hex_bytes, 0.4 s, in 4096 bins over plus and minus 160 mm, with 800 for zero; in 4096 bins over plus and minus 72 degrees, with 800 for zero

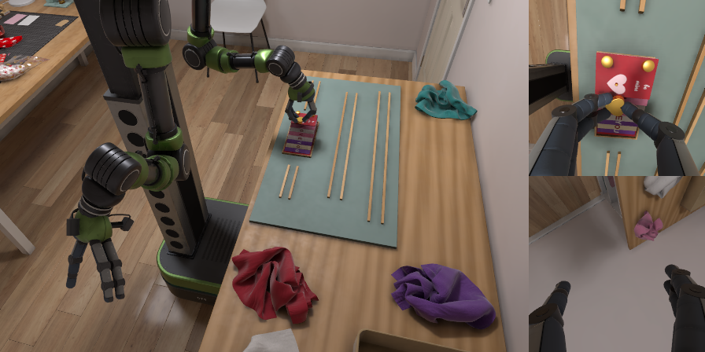R -357 680 340, -2 65 -76, 83 -41 -37, 126, tips 0 -75 146, 12 74 147, -12 74 147. L 95 899 1087, 0 100 1, 97 0 -23, 13, tips 0 15 145, 12 -14 146, -12 -15 146. Base. Camera 985, -3 74 67, 100 4 0

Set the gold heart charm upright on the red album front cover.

80080080080080080000080080080080080080080080080091280E8457F67EE7E2FF3800800800800800800800800800800800800
